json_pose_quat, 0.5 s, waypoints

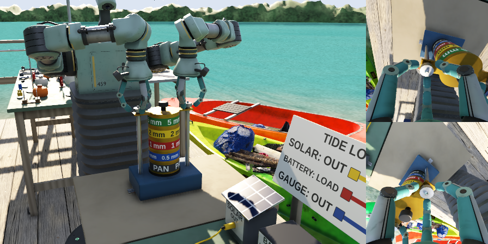R 493 8 291, 0 0 -100, -99 -15 0, 40, tips 0 -28 146, 24 14 146, -24 14 146. L 494 178 291, 0 -1 -100, 68 -74 1, 39, tips 0 28 147, 24 -14 147, -24 -14 146. Base. Camera 1502 -247 579, -88 36 -31, 38 93 0
{"right": {"position": [0.493, 0.008, 0.291], "rotation": [0.002, 0.757, -0.653, 0.001], "gripper": 0.040, "thumb": [0.000, -0.028, 0.146], "index": [0.024, 0.014, 0.146], "middle": [-0.024, 0.014, 0.146]}, "left": {"position": [0.494, 0.178, 0.291], "rotation": [0.004, 0.932, 0.363, 0.001], "gripper": 0.039, "thumb": [0.000, 0.028, 0.147], "index": [0.024, -0.014, 0.147], "middle": [-0.024, -0.014, 0.146]}, "base": [0.000, 0.000, 0.000]}

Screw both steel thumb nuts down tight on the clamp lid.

{"right": {"position": [0.493, 0.008, 0.292], "rotation": [0.002, 0.994, -0.109, 0.000], "middle": [-0.025, 0.014, 0.146]}, "left": {"position": [0.493, 0.178, 0.292], "rotation": [0.004, 0.559, 0.829, 0.001], "index": [0.024, -0.013, 0.147]}}
